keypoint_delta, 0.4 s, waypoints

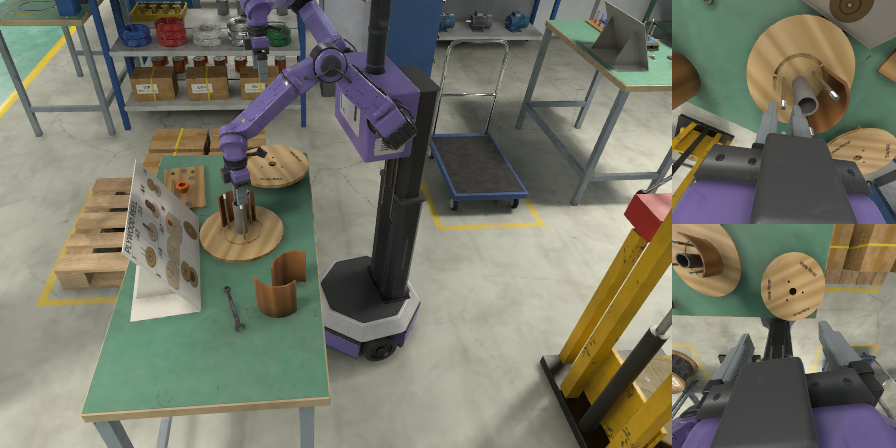R -227 684 1548, 0 100 0, -30 0 95, 94. L -264 935 1185, 0 100 0, -48 0 88, 20. Base. Camera 1981, 2 66 75, 100 -3 0

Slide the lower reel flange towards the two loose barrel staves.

R499500500501500499501500499 L500530499499499499500499499 B500500500
